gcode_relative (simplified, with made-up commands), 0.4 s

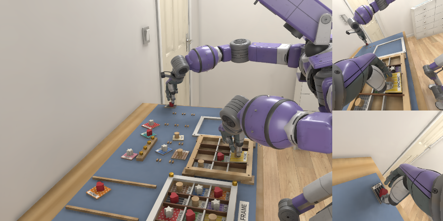R 683 -265 49, 1 0 -100, 53 -85 1, 32, tips 15 23 124, 23 71 125, 6 71 125, -10 40 66. L 330 208 61, -13 -13 -98, -40 91 -7, 12, tips 15 -31 124, 24 -58 125, 6 -59 125, -10 -43 56. Base. Camera 289 1052 531, 29 -89 -37, -96 -29 -5

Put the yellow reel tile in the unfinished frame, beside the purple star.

T1 G91 G1 X0.0 Y0.0 Z-9.5 A0.0 B0.0 C0.0 S32.5
T2 G91 G1 X2.1 Y2.2 Z-5.2 A2.1 B-1.9 C0.0 S0.0
